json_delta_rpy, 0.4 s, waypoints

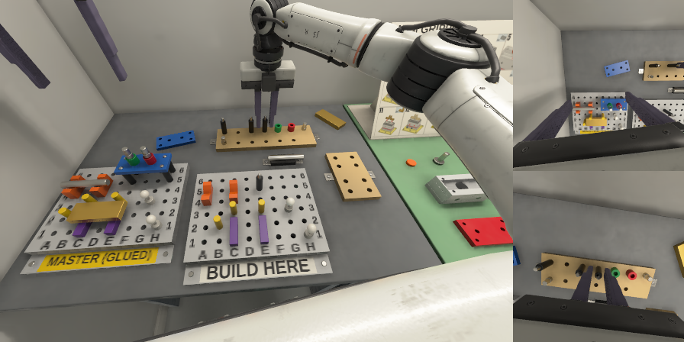R 603 -140 898, 0 0 -100, -14 -99 0, 27. L 570 234 1087, 0 0 -100, 0 -100 0, 128. Base. Head -12 51. Camera 144 -16 1253, 61 -13 -78, -21 -98 0

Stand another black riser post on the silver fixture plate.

{"right": {"position": {"x": -0.1, "y": 0.1, "z": 0.3}, "rotation": {"roll": 0.0, "pitch": 0.1, "yaw": 0.1}, "grip": 0.00}, "left": {"position": {"x": 0.3, "y": -0.1, "z": 0.2}}}
